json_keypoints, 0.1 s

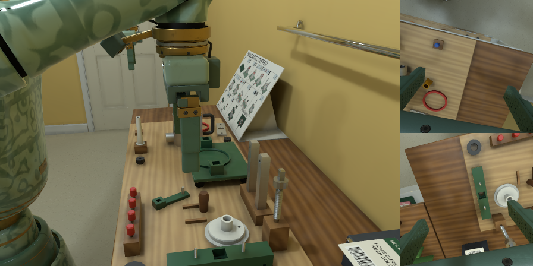R 510 -428 304, 0 0 -100, 0 100 0, 110. L 401 393 263, 0 0 -100, 0 100 0, 110. Base. Camera 472 -819 485, 14 91 -39, 99 -15 -1
{"right": {"points": [510.4, -428.3, 424.1, 510.4, -493.3, 304.1, 510.5, -363.3, 304.1]}, "left": {"points": [401.3, 393.0, 383.2, 401.1, 457.9, 263.2, 401.2, 327.9, 263.3]}, "base": [0.0, 0.0, 0.000]}

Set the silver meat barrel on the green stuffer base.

{"right": {"points": [511.1, -428.7, 423.6, 511.0, -493.7, 303.6, 511.0, -363.7, 303.6]}, "left": {"points": [428.0, 365.3, 371.8, 427.9, 430.4, 251.8, 428.0, 300.4, 251.7]}, "base": [0.1, 0.2, 0.001]}
